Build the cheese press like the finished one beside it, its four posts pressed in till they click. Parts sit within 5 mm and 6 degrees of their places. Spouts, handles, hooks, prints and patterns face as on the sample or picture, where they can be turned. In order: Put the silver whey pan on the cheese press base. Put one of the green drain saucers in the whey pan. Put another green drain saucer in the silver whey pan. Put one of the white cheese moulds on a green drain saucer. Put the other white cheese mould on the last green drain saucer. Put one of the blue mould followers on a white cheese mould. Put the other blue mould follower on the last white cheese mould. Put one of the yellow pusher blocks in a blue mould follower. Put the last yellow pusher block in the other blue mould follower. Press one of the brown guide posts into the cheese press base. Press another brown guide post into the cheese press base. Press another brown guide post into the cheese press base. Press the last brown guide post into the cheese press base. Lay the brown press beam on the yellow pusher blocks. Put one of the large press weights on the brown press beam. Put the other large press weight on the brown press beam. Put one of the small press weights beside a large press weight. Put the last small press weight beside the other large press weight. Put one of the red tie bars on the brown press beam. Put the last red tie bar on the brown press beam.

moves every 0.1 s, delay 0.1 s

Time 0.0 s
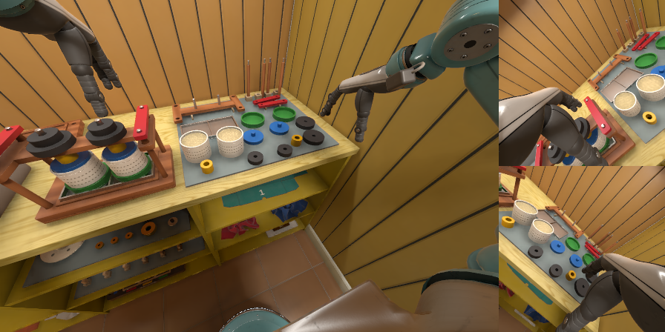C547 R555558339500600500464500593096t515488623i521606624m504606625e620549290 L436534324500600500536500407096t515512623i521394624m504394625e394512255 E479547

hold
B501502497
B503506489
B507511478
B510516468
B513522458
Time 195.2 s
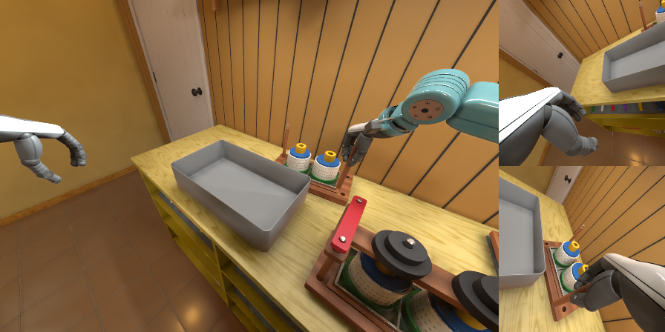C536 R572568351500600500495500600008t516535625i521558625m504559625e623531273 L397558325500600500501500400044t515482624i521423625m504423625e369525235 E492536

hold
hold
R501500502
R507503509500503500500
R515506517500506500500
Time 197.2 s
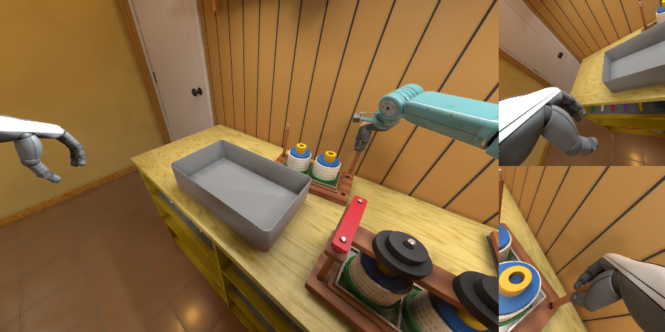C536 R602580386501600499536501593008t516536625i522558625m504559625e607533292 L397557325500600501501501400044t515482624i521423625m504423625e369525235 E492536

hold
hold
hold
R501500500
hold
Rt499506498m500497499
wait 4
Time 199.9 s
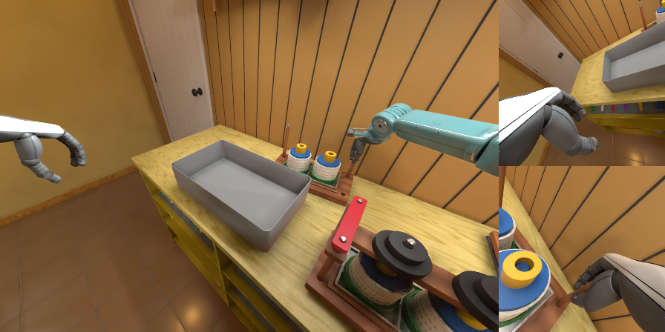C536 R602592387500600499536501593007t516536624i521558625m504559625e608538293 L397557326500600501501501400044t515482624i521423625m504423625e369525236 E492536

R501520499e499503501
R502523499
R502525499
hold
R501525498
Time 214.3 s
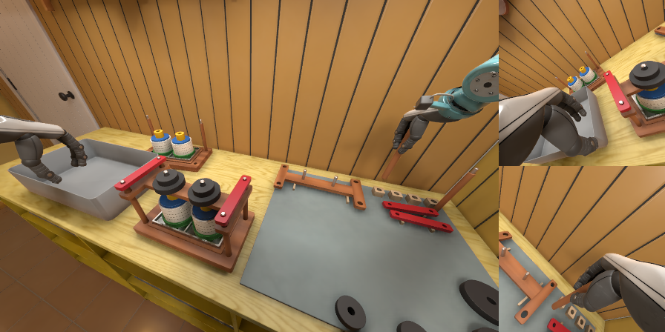C536 R603558353501600501524499597008t516535625i521558626m504559625e627533266 L397558325500600500501500400044t515482624i521423625m504423625e369525236 E492536

R451480496500486500500
R452481495500486500500
R455481496500487501500
R464485497500490501500
R475490498500493500500e492488507
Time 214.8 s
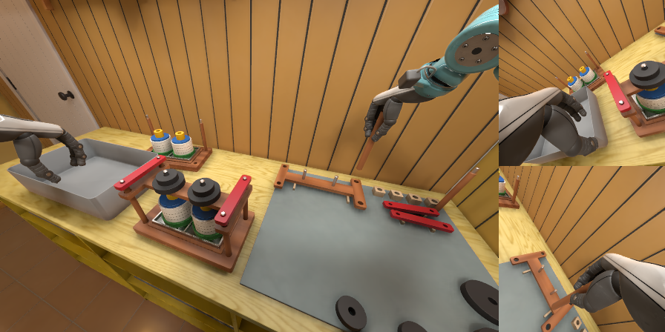C536 R578547351500600501500499600008t516535624i521558625m504559625e622527273 L397557325500600501501501400044t515482624i521423625m504423625e369525235 E492536

R487495499500496500500e496493503
hold
hold
hold
B501501501
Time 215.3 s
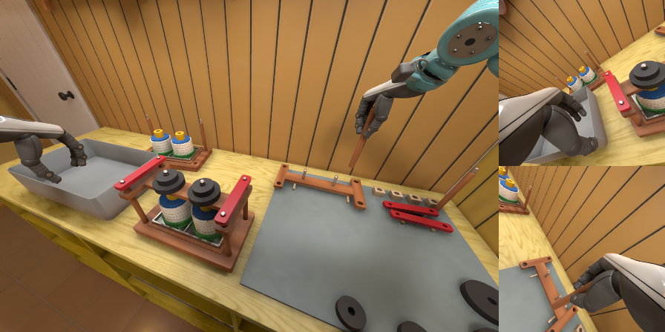C536 R573546350500600501495499600008t516535624i521558625m504559625e620525275 L397558325500600500501500400044t515482624i521423625m504423625e369525235 E492536

B505508506
B512520515
B520533525
B525542533
Rt499506499m501498499 B527546536
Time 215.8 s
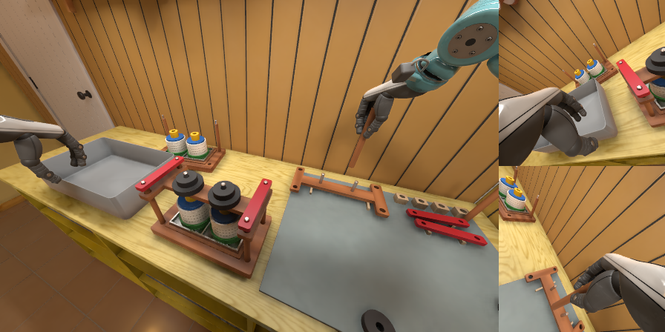C536 R573546350500600501495499600008t516535624i521558625m504559625e623525273 L397557325499600501501501400044t515482624i521423625m504423625e372525236 E492536

B526544534
B522536528
B515524519
B507511508
B506507506
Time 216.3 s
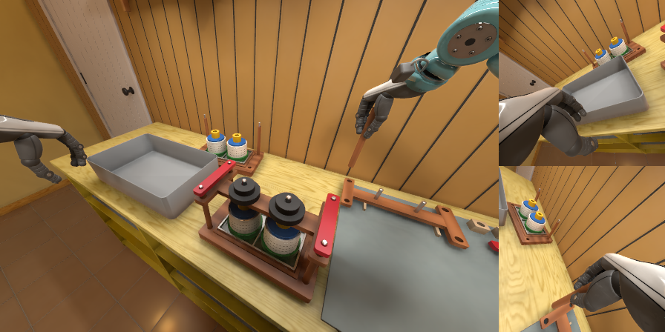C536 R573546350501600500495500600008t515535625i521558625m504560625e622524274 L397558325500600500501500400044t515482624i521423625m504423625e371525235 E492536

B513514513
B523526523
B531536531
B534541535
B533540534
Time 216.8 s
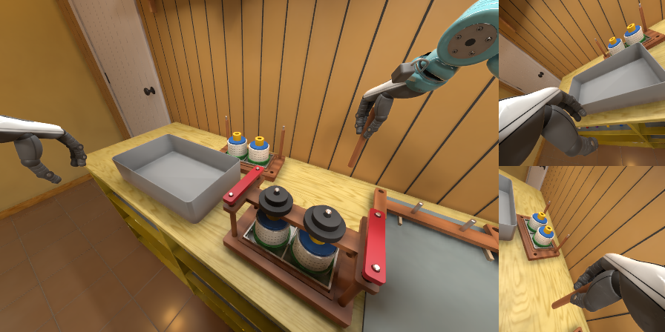C536 R573546350500600501495499600008t515535625i521558625m504560625e624525272 L397558325500600500501500400044t515482624i521423625m504423625e372525235 E492536

B529534529
B522525521
B511513511
B506506506
B511509511
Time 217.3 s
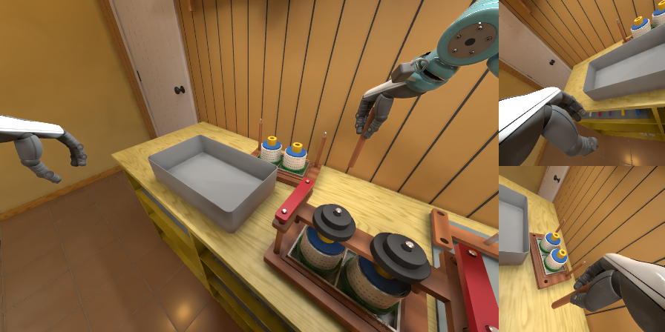C536 R573546350500600500495500600008t515535625i521558625m504560625e621524275 L397558325500600500501500400044t515482624i521423625m504423625e370525235 E492536

B523519521
B534529529
B540535534
B540535535
B536531531
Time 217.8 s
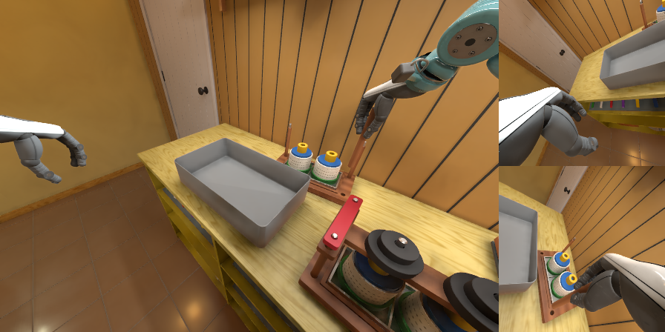C536 R573546350500600500495500600008t515535625i521558625m504560625e623525271 L397558325500600500501500400044t515482624i521423625m504423625e372525235 E492536

B528524524
B517514514
hold
hold
hold
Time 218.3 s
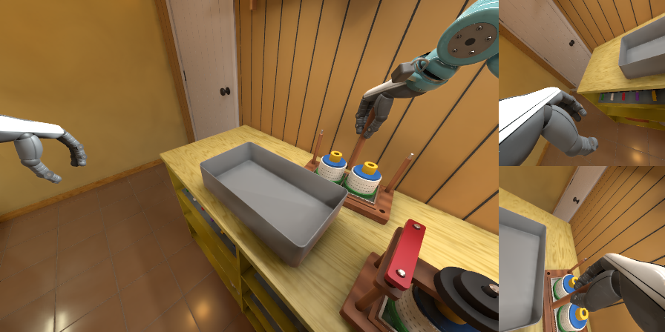C536 R573546350500600500495500600008t515535625i521558625m504560625e620525275 L397558325500600500501500400044t515482624i521423625m504423625e369525235 E492536

hold
hold
hold
Rt501506498
hold
